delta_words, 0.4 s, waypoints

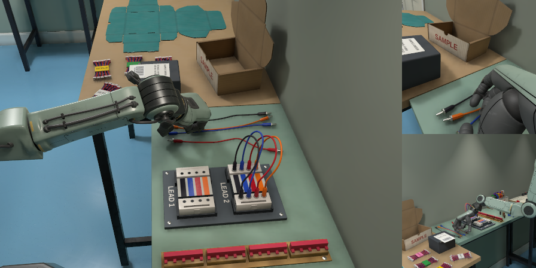R -55 614 775, -26 91 32, 78 0 63, 18, tips 22 30 129, 23 83 130, 8 52 89, -13 48 80. Base. Camera 633, 0 64 77, 100 -1 0

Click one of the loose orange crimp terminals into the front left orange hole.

R left 6 down 4 away 8 open 1t500500500i500500500m500500500r500500500 B500500500
